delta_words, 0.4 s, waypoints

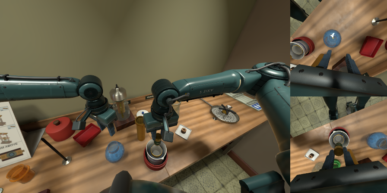R 53 356 222, 0 100 1, -96 0 -27, 28. L -161 358 249, 1 100 -1, -87 1 49, 46. Base. Camera 1332, 0 59 81, 100 0 0

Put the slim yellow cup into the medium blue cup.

R left 3 down 8 near 1 tipaway 0 close 4 L left 141 up 1 away 43 tipaway 0 B500500500
